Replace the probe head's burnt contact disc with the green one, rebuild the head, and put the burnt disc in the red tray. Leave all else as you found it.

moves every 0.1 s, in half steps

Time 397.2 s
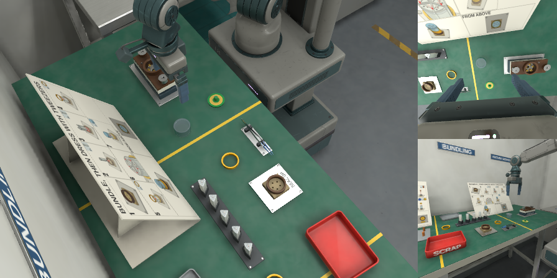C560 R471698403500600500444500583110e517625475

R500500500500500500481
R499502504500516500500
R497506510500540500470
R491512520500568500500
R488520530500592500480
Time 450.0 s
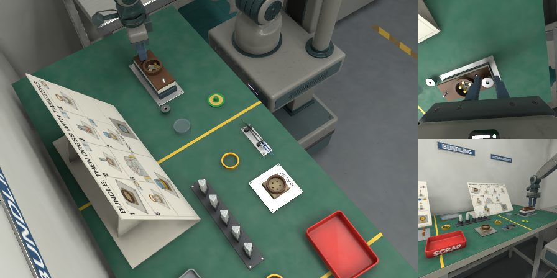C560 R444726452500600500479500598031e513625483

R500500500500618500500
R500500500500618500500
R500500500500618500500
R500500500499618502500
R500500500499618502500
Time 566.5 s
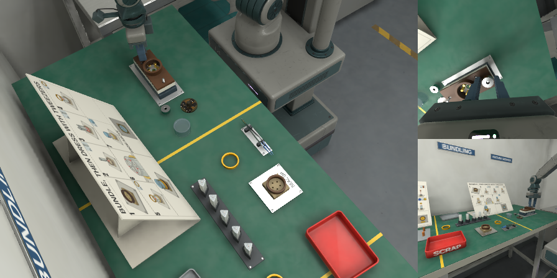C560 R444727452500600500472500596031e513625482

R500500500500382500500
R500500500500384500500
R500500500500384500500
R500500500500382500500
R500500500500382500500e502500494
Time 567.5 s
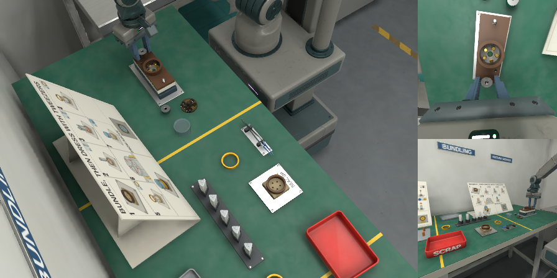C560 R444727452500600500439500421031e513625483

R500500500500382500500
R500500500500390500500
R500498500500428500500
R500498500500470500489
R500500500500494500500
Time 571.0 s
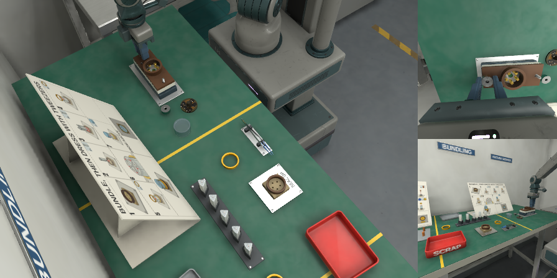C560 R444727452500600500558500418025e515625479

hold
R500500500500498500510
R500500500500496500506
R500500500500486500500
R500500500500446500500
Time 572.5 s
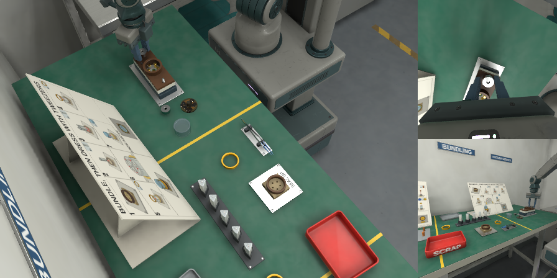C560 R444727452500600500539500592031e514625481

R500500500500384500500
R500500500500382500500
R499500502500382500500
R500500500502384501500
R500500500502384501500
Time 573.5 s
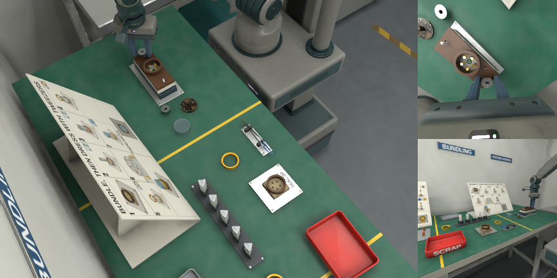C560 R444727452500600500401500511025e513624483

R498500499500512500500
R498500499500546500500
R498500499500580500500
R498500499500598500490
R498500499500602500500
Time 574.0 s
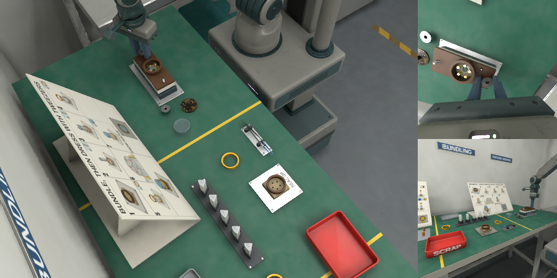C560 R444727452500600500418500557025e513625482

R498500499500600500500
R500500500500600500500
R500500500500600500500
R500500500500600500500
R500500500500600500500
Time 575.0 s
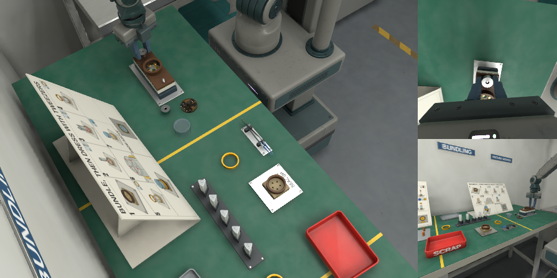C560 R444727452500600500574500567025e514625481

R499500497500548500500
R499500497500544500500
R499500497500534500500
R499500497500524500500
R500500500500498500500
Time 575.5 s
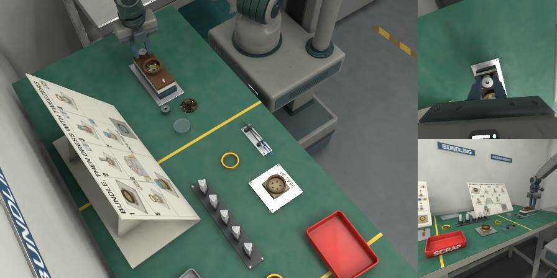C560 R444727452500600500593500538025e514625480

hold
hold
hold
hold
R500500500500498500510
R500500500500498500507
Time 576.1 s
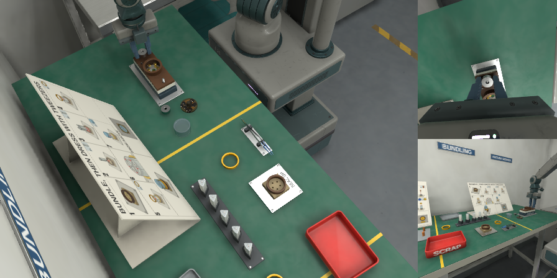C560 R444727452500600500591500541035e514625481

hold
R500490500500478500500
R501476498500450500500
R509472478500422500500
R520478452500402500503
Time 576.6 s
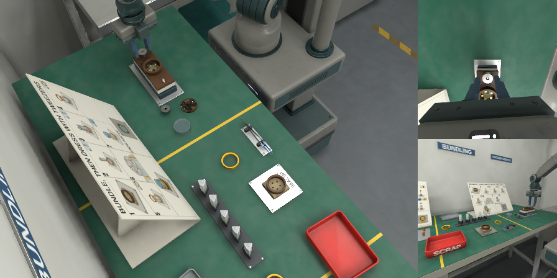C560 R445723450500600500572500570032e516624482

R530488426500394500500
R538496407501392498500
R544502397501390498500
R544506397498390499500
R542520402498392499500
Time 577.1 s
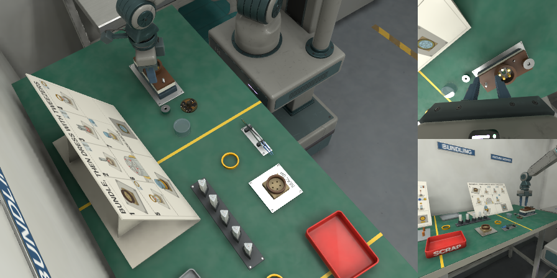C560 R455722426500600500478500597035e515625476

R539540412500392500500
R527554435500392500500
R515558467498394499500
R506542489498424499500
R501520496500464500500
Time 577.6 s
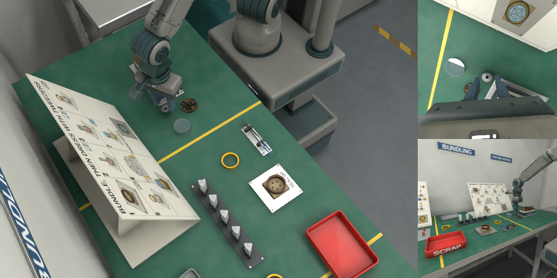C560 R461734411500600500409500541035e510628467

R500506500500488500500
hold
hold
hold
R500510500
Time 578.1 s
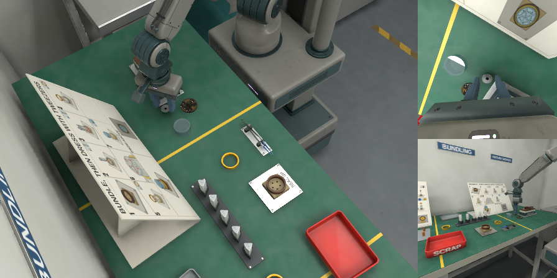C560 R461735411500600500407500536035e510629466

R500520500
R498520499
R498514499
R500508500
R500504500
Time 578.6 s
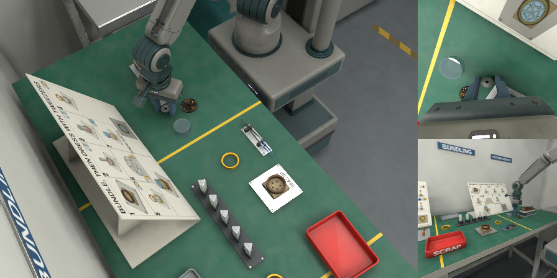C560 R461739411500600500407500536035e508630464

hold
R500500500500500500485
hold
hold
hold
R500496500500496500494
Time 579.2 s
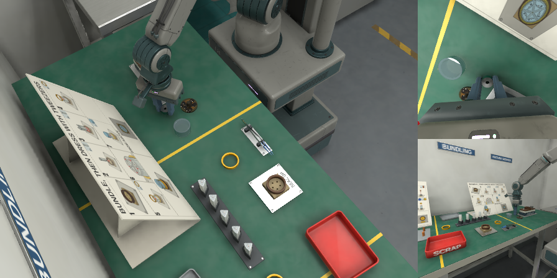C560 R461740411500600500407500536025e508630464

R499484502500474500500
R499468502500446500500
R499454504500418500500
R501446504500400500500
R498442512500394500500
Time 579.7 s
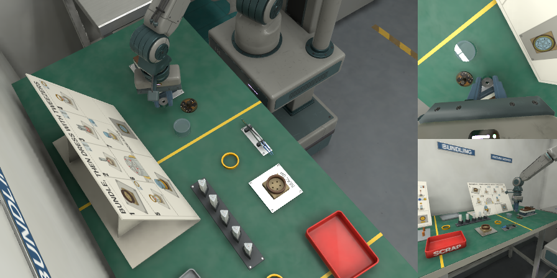C560 R461730412500600500402500479025e510628470

R498444520500392500500
R498454533500392500500
R498466544500392500500
R497484549500392500500
R497498549500390500500
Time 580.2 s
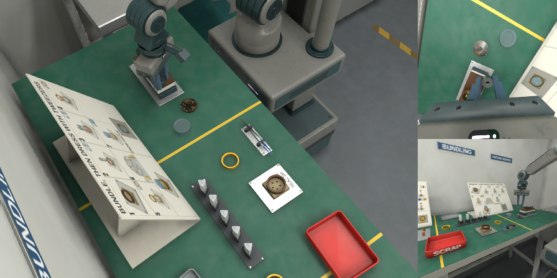C560 R460720422500600499466499406025e515625480

R497508541502390501500
R499512529502398501500
R499512515500432500500
R499508504500470500500
hold
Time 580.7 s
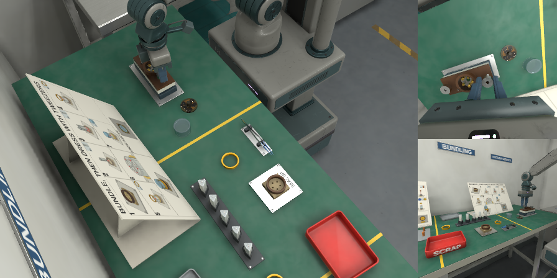C560 R460722428500600500536500407025e517624482

R500500500500498500500
hold
hold
hold
R502504501
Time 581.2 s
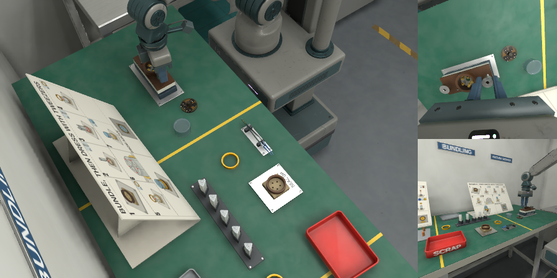C560 R460722428500600500537500407025e517624482

R502506501
R503508499
R500508500
R500508500
R500510500
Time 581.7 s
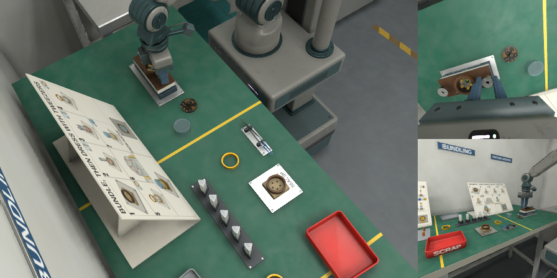C560 R460725428500600500537500407025e516624482

R500510500
R500508500
hold
hold
R498502499500548500500
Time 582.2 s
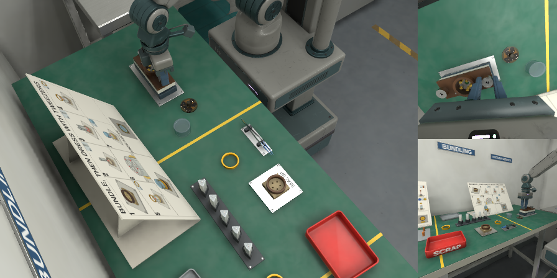C560 R460726428500600500533500406025e515624481

R498502499500596500500
R498502499500614500500
R498502499500616500500
R498502499500618500500
R500502500500618500500
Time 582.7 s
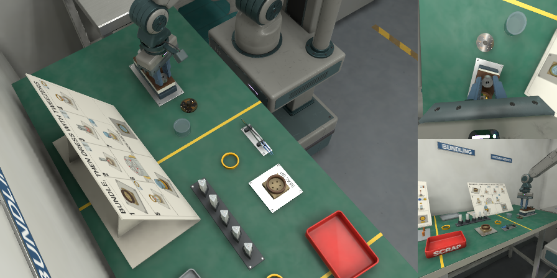C560 R460726428500600500434500425025e516625481

R500502500500618500500
R500502500500618500500
R500502500500616500500
R499502502500616500500
R499502502500618500500
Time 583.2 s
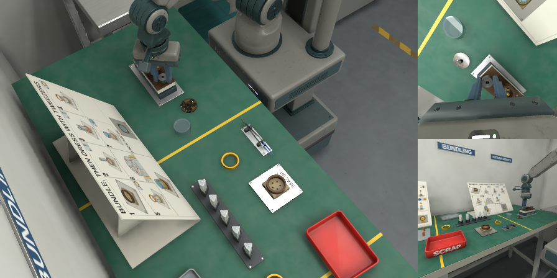C560 R460726428500600500403500523025e516625480

R499502502500618500500
R500502500500618500500
R500502500500618500500
R500502500500616500500
R500500500500616500500
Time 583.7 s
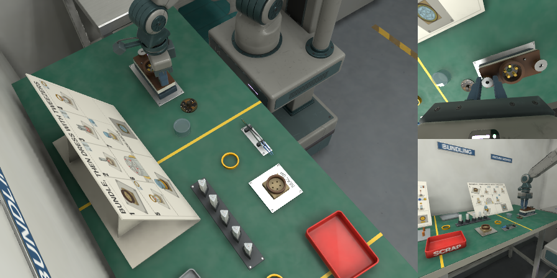C560 R460726428500600500476500597025e516625480

R500500500500618500500
R500500500499618502500
R500500500499616502500
R500500500500616500500
R501500498498616499500
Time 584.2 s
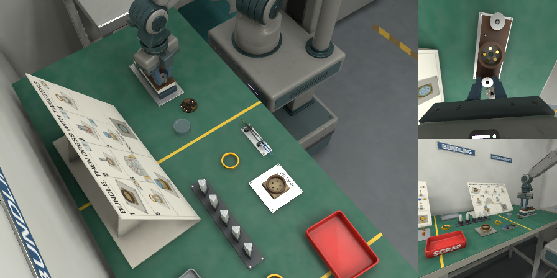C560 R460726428500600500575500566025e516625480

R501500498498616499500
R499500497500616500500
R499500497500616500500
R499500497499616502500
R499500497499608502500
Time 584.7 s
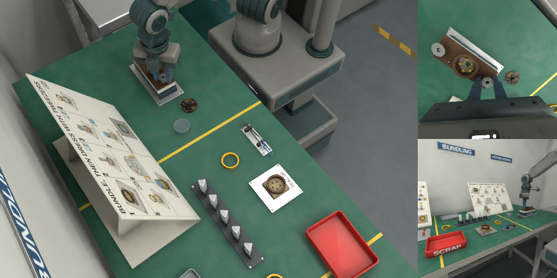C560 R460726428500600500594500465025e517625479

R499500497497568501500
hold
R498500499500504500500
R498500499500500500500
R498500499500498500510
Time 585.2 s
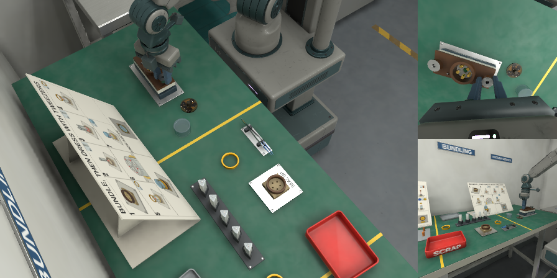C560 R460726428500600500584500446026e517625479

R499500497500494500506
R498500499500484500500
R500500500500446500500
R500500500500406500500
R500500500500388500500
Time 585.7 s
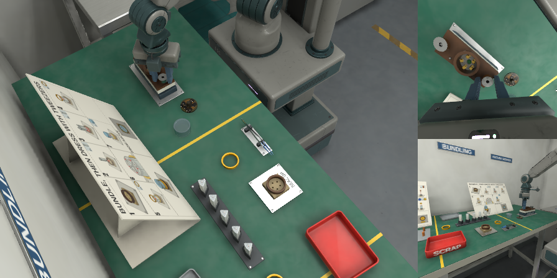C560 R460726428500600500600500494031e516625479

R499500502500384500500
R500500500500382500500
R500500500500384500500
R500500500500384500500
R500500500500384500500
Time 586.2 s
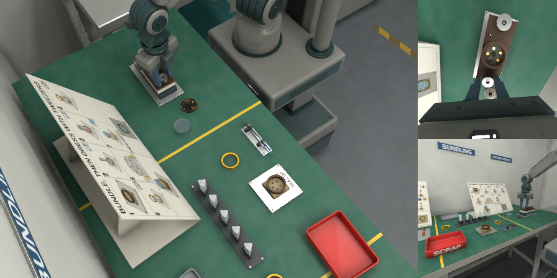C560 R460726428500600500552500586031e516625480

R500500500500384500500
R500500500501382498500
R499500502500382500500
R500500500500384500500
R502500501500384500500
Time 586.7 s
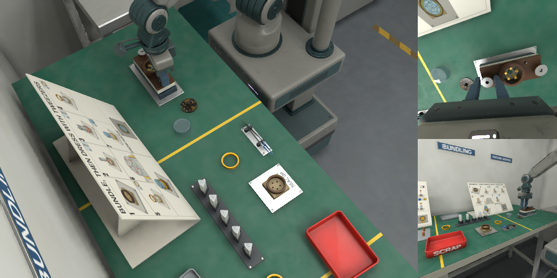C560 R460726428500600499448500585031e516625480

R500500500502384501500
R500500500500384500500
R500500500500382500500
R500500500500382500500e504500495
R500500500500384500500
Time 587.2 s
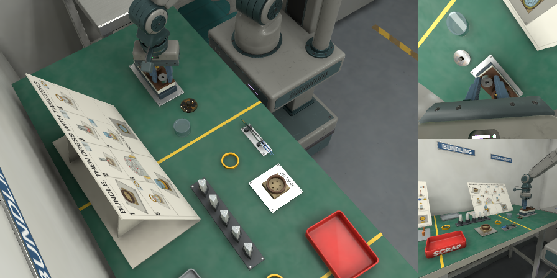C560 R460726428500600500400500492031e516625480

R501500498500384500500
R497500501499384502500
R500498500499382502500
R500498500500382500500
R500500500500384500500
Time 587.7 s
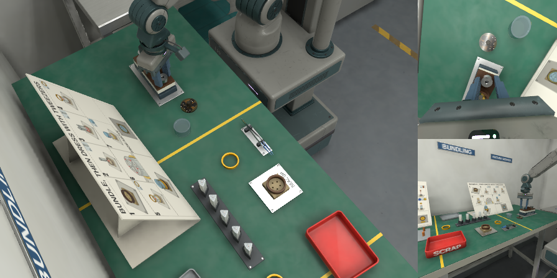C560 R460726428500600500461500408031e516625480

R499500502500384500500
R502500501500384500500
R500500500500390500500
R500500500499428502500
R500500500499470502489
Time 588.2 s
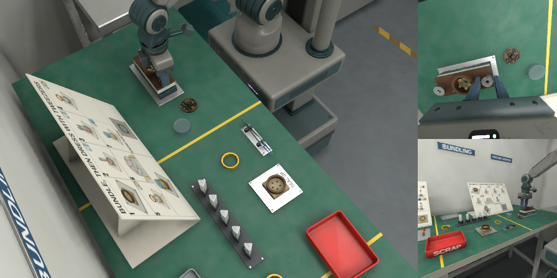C560 R460726428500600500545500411031e515625481

R500500500500496500500
R500500500500514500500
R500500500500554500500
R500500500500594500500
R500500500500614500494
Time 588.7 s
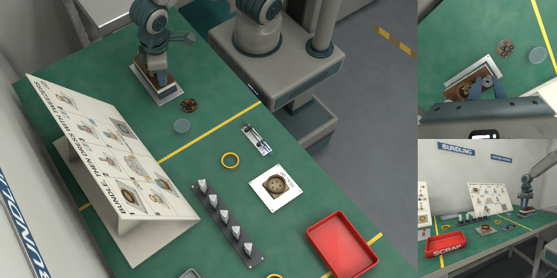C560 R460726428500600500499500400025e516625481

R500500500498618499500
R500500500498618499500
R501500498500618500500
R499500497500618500500
R499500497500618500500
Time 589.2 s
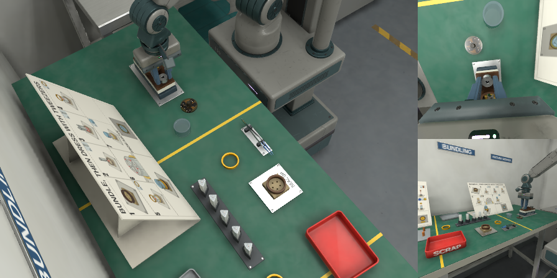C560 R460726428500600500410500456025e516625480

R499500497498620499500
R499500497498620499500
R499500497500618500500
R499500497500618500500
R499500497498618499500
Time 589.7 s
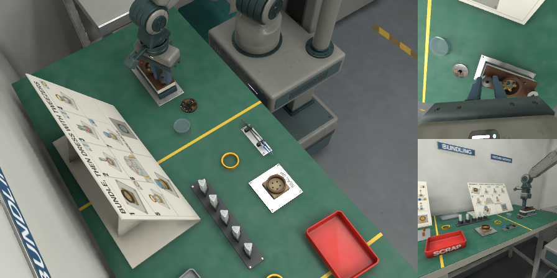C560 R460726428500600500421500561024e516625480

R499500497497618501500
R498500499500618500500
R498500499500618500500
R498500499500618500500
R498500499499618502500
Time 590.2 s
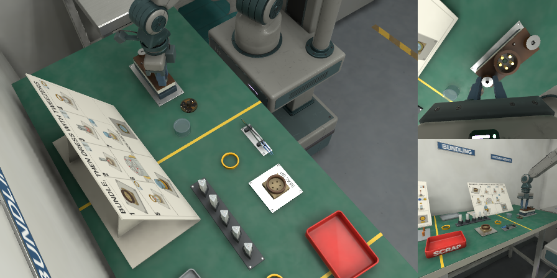C560 R460726428501600500519500598024e516625480

R498500499499618502500
R498500499500618500500
R498500499500618500500
R498500499499618502500
R498500499499618502500
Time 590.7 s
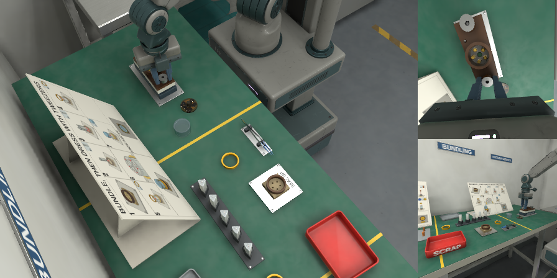C560 R460726428500600500596500527024e517625479

R498500499500618500500
R498500499500618500500
R498500499499610502500
R498500499499570502500
R498500499500526500500
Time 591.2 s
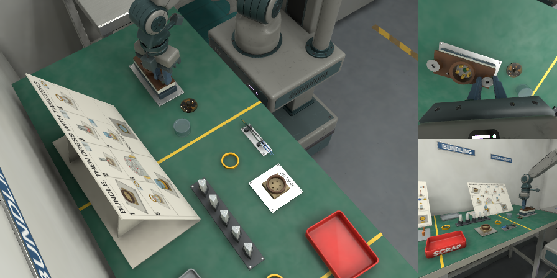C560 R460726428500600500583500444024e517625479

hold
hold
R498500499499496502510
R498500499499484502507
R500500500500444500500
